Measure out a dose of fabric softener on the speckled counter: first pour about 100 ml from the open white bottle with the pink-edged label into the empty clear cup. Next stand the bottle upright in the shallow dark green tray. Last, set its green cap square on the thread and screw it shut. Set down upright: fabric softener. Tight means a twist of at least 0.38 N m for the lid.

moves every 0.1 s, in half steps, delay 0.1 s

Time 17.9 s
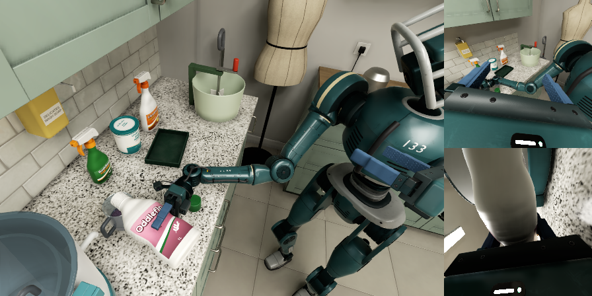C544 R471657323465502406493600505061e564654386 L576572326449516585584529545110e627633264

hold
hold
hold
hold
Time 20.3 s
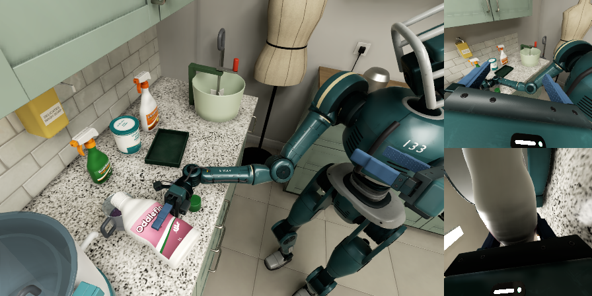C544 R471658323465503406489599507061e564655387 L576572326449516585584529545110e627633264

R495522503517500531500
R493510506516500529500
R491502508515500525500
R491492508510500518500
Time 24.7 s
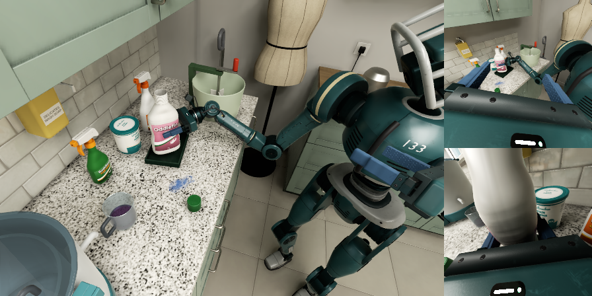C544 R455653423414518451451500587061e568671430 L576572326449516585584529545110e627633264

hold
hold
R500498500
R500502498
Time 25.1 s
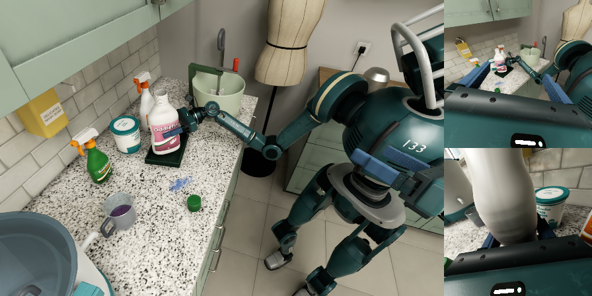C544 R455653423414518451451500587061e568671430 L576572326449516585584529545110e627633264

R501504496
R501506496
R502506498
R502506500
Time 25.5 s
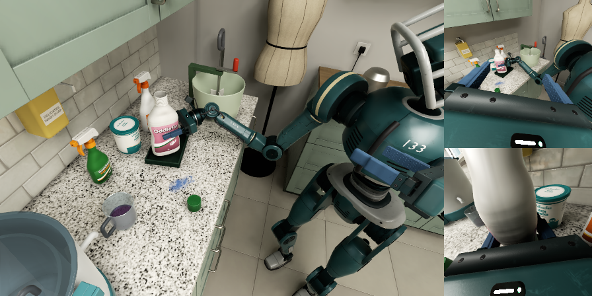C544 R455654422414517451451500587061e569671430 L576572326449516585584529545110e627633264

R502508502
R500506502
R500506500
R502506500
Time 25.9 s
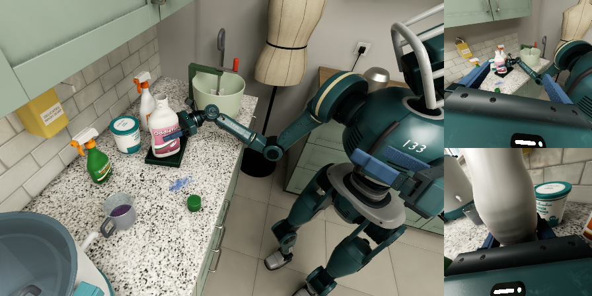C544 R455657423414517451451500587061e570671430 L576572326449516585584529545110e627633264

R502506500
R502506500
R502506500
R502508500
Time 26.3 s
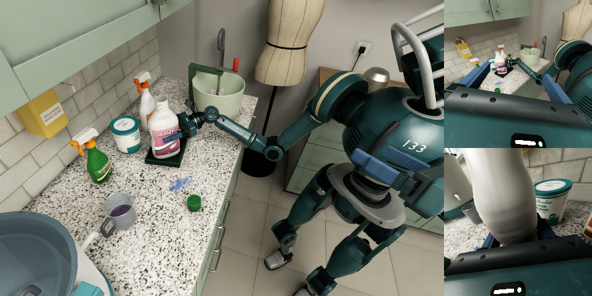C544 R455659422414517451451500587061e570672430 L576572326449516585584529545110e627633264

R500506500
R500506500
R502510500
R500498500
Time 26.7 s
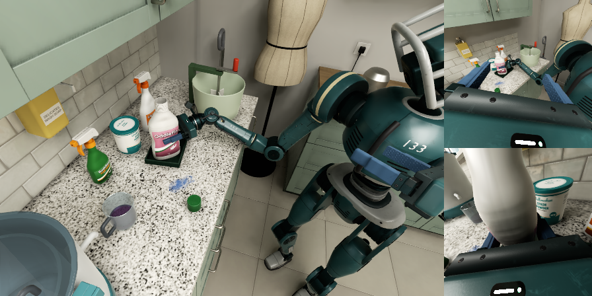C544 R455660422414517451451500587061e571672430 L576572326449516585584529545110e627633264

hold
hold
hold
hold
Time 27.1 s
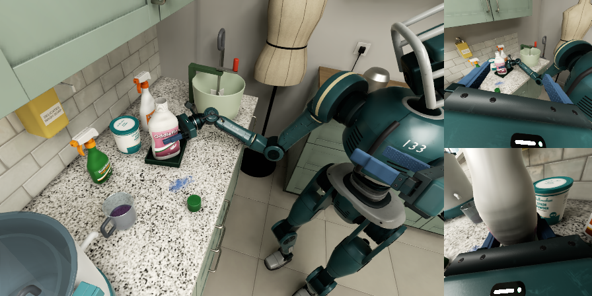C544 R454660422414517451451500587061e571672430 L576572326449516585584529545110e627634264

hold
R502500500500500500538
hold
hold
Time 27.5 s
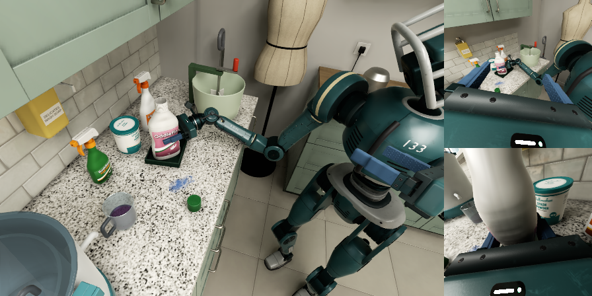C544 R455660422414517451451500587066e571672430 L576572326449516585584529545110e627633264

hold
hold
hold
R502500502
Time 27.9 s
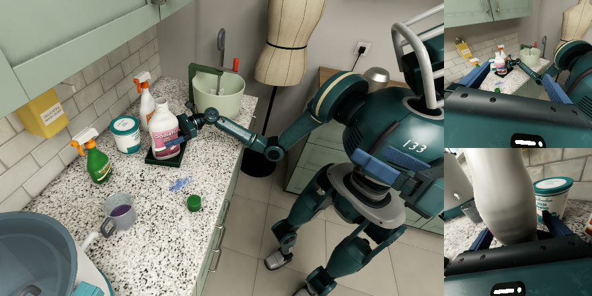C544 R455660422414517451451500587099e571672430 L576572326449516585584530545110e627633264

R514496507
R530492516
R551486528
R567480537502500498481e545518519
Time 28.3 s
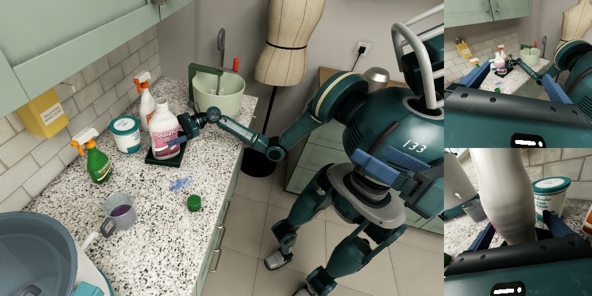C544 R459659425414517452451500587099e575674432 L576572326449516585584529545110e627633264

R575474538510500488500e538512527
R574468532517500474500e519500543
R561462518528500459500e483484559
R547462502536500448500e444464567
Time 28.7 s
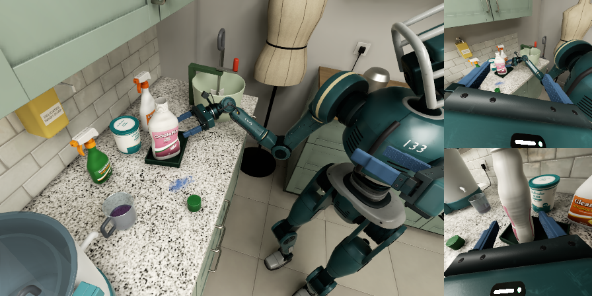C544 R475653432418533454451499587080e579674441 L576572326449516585584529545110e627634264

R542462493539502443500e425442581
R544464487541506443500e421418600
R550470473541510443500e418398599
R554474462542514444500e415384575
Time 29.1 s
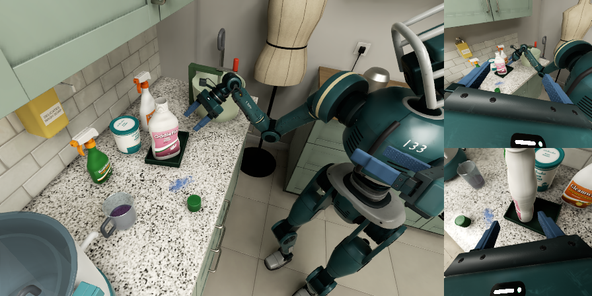C544 R485645429439574472451493587080e563658460 L576572326449516585584530545110e627634264

R546486456534516458500e429398541
R535496450523516473500e446410527
R529504443518516478500e451410520
R527514433513518485500e455428499
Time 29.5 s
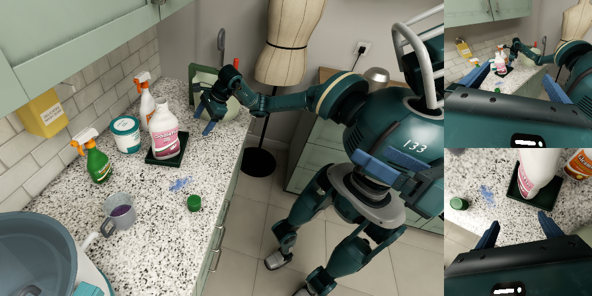C544 R494643419461592497459485590080e549637467 L576572326449516585584529545110e627633265

R526526417507522493500e457454472
R519534406502522498500e461472457
R513538405496520503500e466482452
R511542406491520508500e472488453
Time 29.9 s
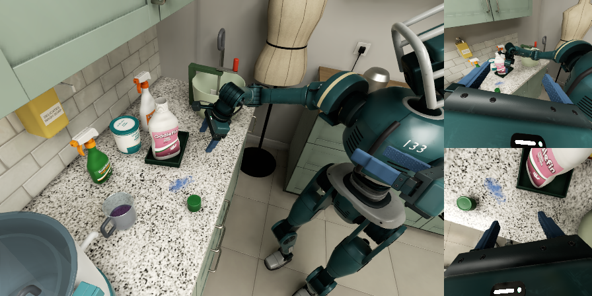C544 R499648403467594508471482594080e543630461 L576572326449516585584530545110e627633264

R509544406488520511500e478496453
R505546407484518513500e480494453
R504548409483518516500e482494453
R503546416483518516500e488506449
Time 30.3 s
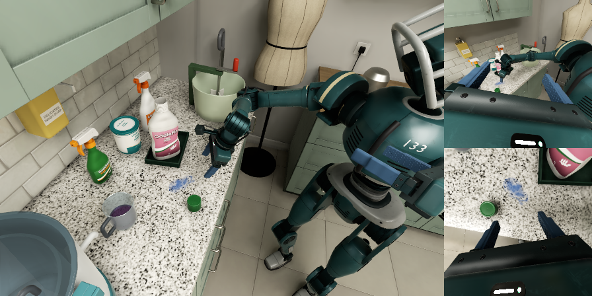C544 R501659380459591506488489599080e536628448 L576572326449516585584530545110e627633264

R501540424485516515500
R502532440488512511500
R502522459491508508500
R500512480
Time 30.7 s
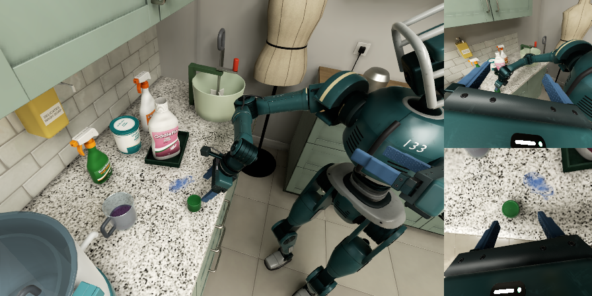C544 R502666367452588502500497600080e535632439 L576572326449516585584529545110e627633264

hold
hold
R500500500
hold
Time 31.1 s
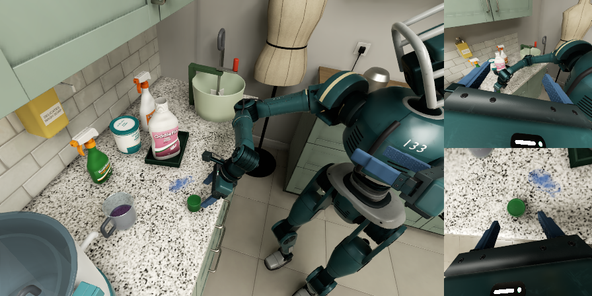C544 R502668364450587501501499600080e536633437 L576572326449516585584530545110e627633264

hold
hold
R498502502
hold
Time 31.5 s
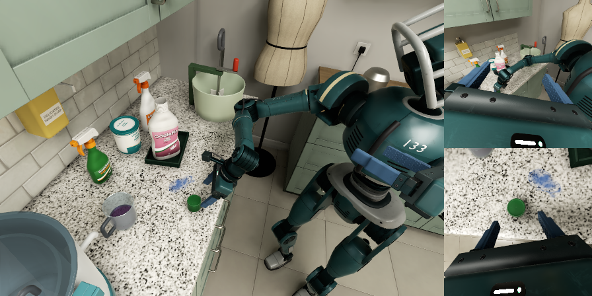C544 R502668364450587501501499600080e536633437 L576572326449516585584529545110e627633264

hold
hold
R492512500
R484526499
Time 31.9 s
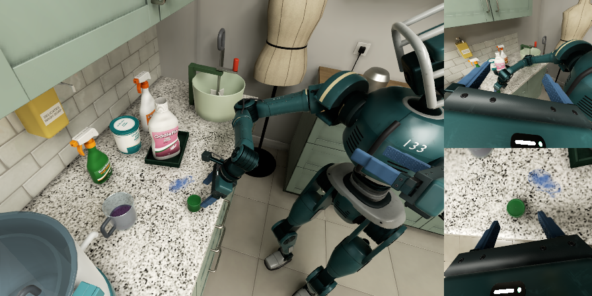C544 R502668364450587501501499600080e536633438 L576572326449516585584529545110e627633264

R475540499
R469546498
R469548500
R473544499
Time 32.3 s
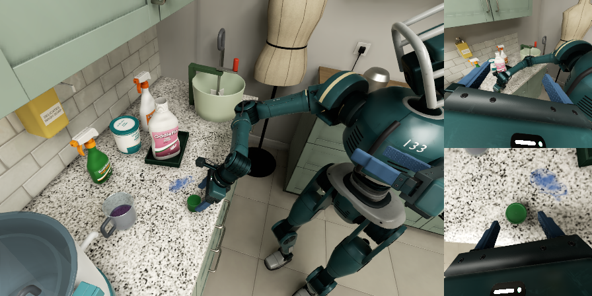C544 R496678364451587502501499600080e537636437 L576572326449516585584529545110e627633264

R478534501
R484526499
R490514500
R498504500
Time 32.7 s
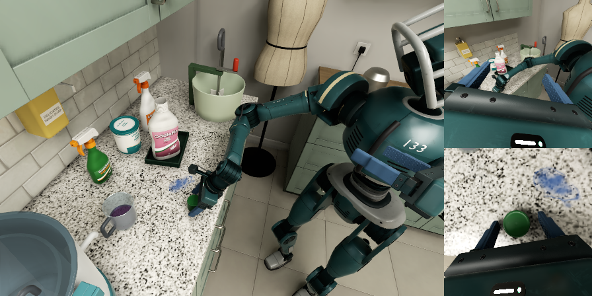C544 R492684364451587501501499600080e537637436 L576572326449516585584530545110e627633264

hold
R500500500498500500460
R500500500498500500460
R500500500500500500460
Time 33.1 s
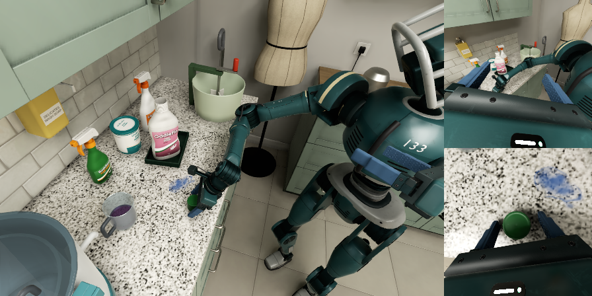C544 R491685364450587501501500600080e538638436 L576572326449516585584530545110e627633264

hold
hold
R500500500500500500460
R500500500500500500460
